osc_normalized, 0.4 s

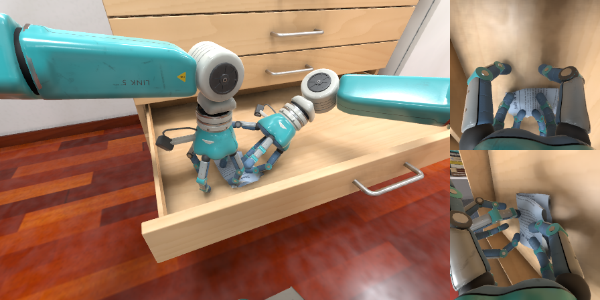R 450 -178 308, -4 78 -62, -68 -48 -55, 107, tips 0 -102 102, 17 0 123, 0 18 123, -101 0 104. L 441 -110 301, 0 2 -100, 70 72 2, 59, tips 0 36 123, 36 0 123, 0 -36 123, -37 0 123. Camera 163 -29 607, 72 -27 -64, -34 -94 0

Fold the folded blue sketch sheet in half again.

[0.000, 0.000, 0.000, 0.000, 0.000, 0.000, -0.71, 0.000, 0.000, 0.000, 0.000, 0.000, 0.000, 0.000, 0.000, 0.000, 0.000, 0.000, 0.000, 0.001, 0.014, 0.093, -0.059, 0.010, -0.001, 0.07, 0.000, 0.000, 0.000, 0.000, 0.000, 0.000, 0.000, 0.000, 0.000, 0.000, 0.000, 0.000]
